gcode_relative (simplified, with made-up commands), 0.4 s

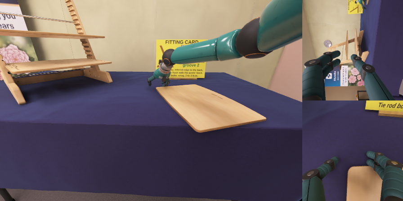R 653 -619 27, 62 -34 -71, -51 -86 -4, 68, tips 0 -43 145, 12 42 147, -12 43 147. L 491 230 211, 63 -77 -2, 3 4 -100, 25, tips 0 4 152, 12 -38 147, -12 -38 147. Base. Head -46 23. Camera 164 -66 236, 64 -66 -40, -72 -70 0

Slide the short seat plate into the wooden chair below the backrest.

T1 G91 G1 X0.0 Y0.0 Z0.0 A0.0 B0.0 C0.0 S67.4
T2 G91 G1 X0.0 Y0.0 Z0.0 A0.0 B0.0 C0.0 S24.8
M100 (base) -2.5 12.7 0.0
